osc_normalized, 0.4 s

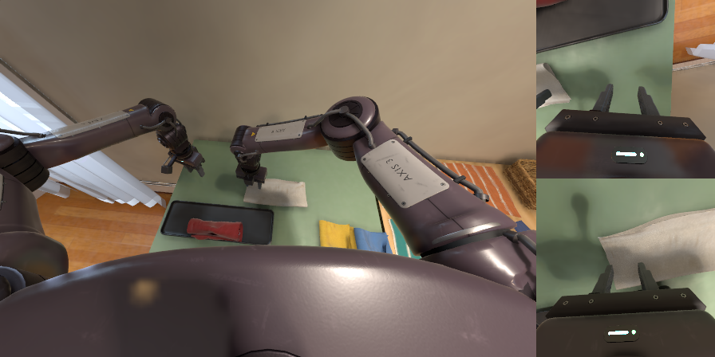R 476 64 832, 0 -1 -100, -24 -97 1, 44. L 505 294 892, 1 0 -100, 38 92 0, 44. Base. Head 0 60. Camera 123 3 1509, 49 0 -87, 0 -100 0

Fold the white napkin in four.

[-0.022, 0.126, -0.043, -0.005, 0.010, 0.170, 0.14, -0.024, 0.055, 0.009, -0.003, 0.000, 0.150, 0.19, 0.000, 0.000, 0.000, 0.000, 0.000]
